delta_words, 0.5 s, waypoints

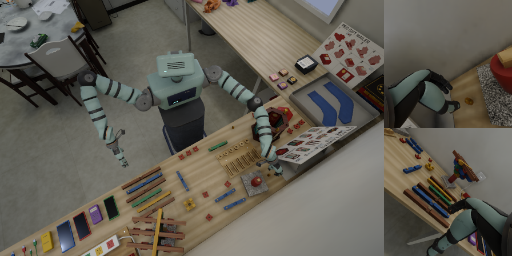R -453 1098 353, 0 100 0, 39 0 -92, 81, tips 13 -10 103, 18 89 104, 3 90 105. L 437 1178 282, 1 100 3, -77 -1 64, 28, tips 13 -19 105, 18 -60 105, 4 -59 105. Base. Camera 2052, -4 90 44, 100 4 0

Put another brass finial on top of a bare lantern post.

R right 0 L right 1 down 73 near 3 tipnear 2 tipleft 1 open 1t500500500i500500500m500500500 B500500500
